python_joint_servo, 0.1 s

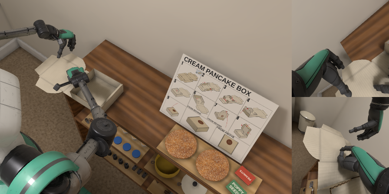R joints 70 -8 -87 56 60 -33 5, 512 254 759, 7 15 -99, 46 87 17, 0, tips 33 78 95, 29 110 122, 5 40 64, -10 37 58, -22 38 55. L joints 96 63 -103 82 75 -40 25, 618 371 838, -1 1 -100, -100 6 1, 62, tips 14 27 116, 21 -45 121, 4 -54 125, -13 -56 121, -28 -99 105. Torso joints 222. Base. Camera 12 -578 1948, 45 35 -82, 61 -79 0
right.servo_j([1.225, -0.132, -1.516, 0.973, 1.040, -0.579, 0.082])
right.gripper.move(0.000)
right.move_thumb(0.033, 0.078, 0.095)
right.move_index(0.029, 0.110, 0.122)
right.move_middle(0.005, 0.040, 0.064)
right.move_ring(-0.010, 0.037, 0.058)
right.move_little(-0.022, 0.038, 0.055)
left.servo_j([1.669, 1.099, -1.801, 1.439, 1.316, -0.696, 0.436])
left.gripper.move(0.062)
left.move_thumb(0.014, 0.027, 0.116)
left.move_index(0.021, -0.045, 0.121)
left.move_middle(0.004, -0.054, 0.125)
left.move_ring(-0.013, -0.056, 0.121)
left.move_little(-0.028, -0.099, 0.105)
torso.move(0.222)
base.move(0.000, 0.000, 0.000)

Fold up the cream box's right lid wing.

right.servo_j([1.227, -0.154, -1.523, 0.930, 1.049, -0.602, 0.073])
right.move_index(0.025, 0.100, 0.125)
right.move_middle(0.006, 0.040, 0.065)
left.servo_j([1.617, 0.910, -1.779, 1.134, 1.499, -0.790, 0.269])
left.move_thumb(0.014, 0.028, 0.116)
